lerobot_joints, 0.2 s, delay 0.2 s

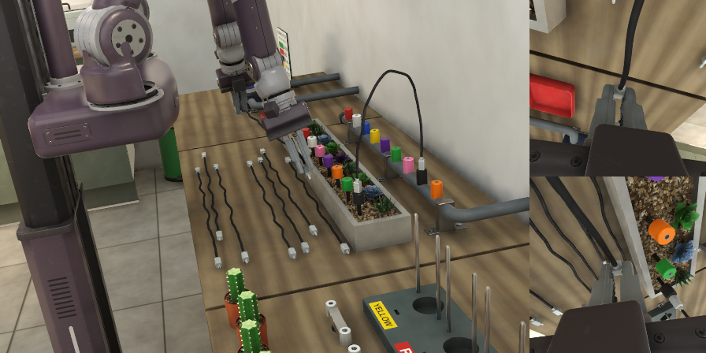R joints -29 28 47 96 -76 23 24, 381 -106 113, 21 -31 -93, 95 -14 27, 11. L joints 29 22 51 101 -116 15 0, 322 392 117, 7 30 -95, -100 -4 -8, 11. Torso joints 834. Base. Camera 133 -1293 589, 13 92 -37, 98 -18 -12
{"right_j1.pos": -29.1, "right_j2.pos": 28.4, "right_j3.pos": 46.8, "right_j4.pos": 96.5, "right_j5.pos": -75.7, "right_j6.pos": 22.6, "right_j7.pos": 23.9, "right_grip.pos": 11, "left_j1.pos": 28.8, "left_j2.pos": 22.2, "left_j3.pos": 51.0, "left_j4.pos": 101.5, "left_j5.pos": -116.3, "left_j6.pos": 15.1, "left_j7.pos": 0.2, "left_grip.pos": 11, "t1.pos": 833.7, "forward.pos": 0.0, "left.pos": 0.0, "turn_left.pos": 0.0}

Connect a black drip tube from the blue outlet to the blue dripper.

{"right_j1.pos": -27.9, "right_j2.pos": 26.1, "right_j3.pos": 47.7, "right_j4.pos": 95.4, "right_j5.pos": -76.8, "right_j6.pos": 20.3, "right_j7.pos": 25.8, "right_grip.pos": 0, "left_j1.pos": 32.1, "left_j2.pos": 22.4, "left_j3.pos": 47.3, "left_j4.pos": 103.1, "left_j5.pos": -115.6, "left_j6.pos": 10.0, "left_j7.pos": -2.6, "left_grip.pos": 0, "t1.pos": 833.8, "forward.pos": 0.1, "left.pos": 0.0, "turn_left.pos": 0.0}
